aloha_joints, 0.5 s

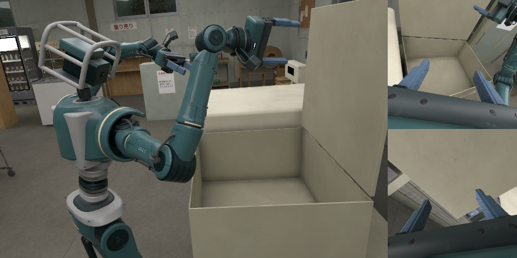R joints 96 100 -32 97 -108 73 -57, 323 -637 1536, 90 -42 -12, 5 36 -93, 85. L joints 137 0 -87 89 -65 29 -144, 300 -278 1451, 16 -90 -41, -95 -25 18, 85. Torso joints 504. Camera -360 -1041 1589, 61 72 -33, 74 -67 -8
[2.389, -0.002, -1.516, 1.549, -1.137, 0.509, -2.521, 0.77, 1.678, 1.750, -0.563, 1.688, -1.881, 1.276, -0.997, 0.77, 0.504]

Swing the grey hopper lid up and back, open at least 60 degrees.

done
